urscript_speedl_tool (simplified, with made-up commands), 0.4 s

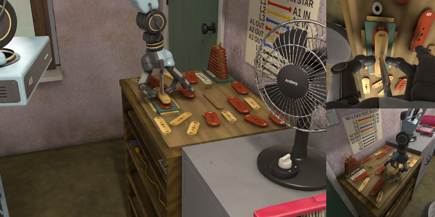R -12 588 1389, 12 99 3, 95 -12 30, 23, tips 0 -25 157, 30 100 174, 0 22 160, -30 106 172. Camera 642, -1 42 91, 100 1 0

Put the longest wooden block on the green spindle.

speedl(in_tool([0.000, 0.000, 0.000, 0.00, 0.00, 0.00]), a=5)
rq_move(208)
set_thumb([0.000, -0.013, 0.001])
set_index([0.000, 0.014, -0.008])
set_middle([0.000, 0.016, 0.003])
set_ring([0.000, 0.011, -0.008])
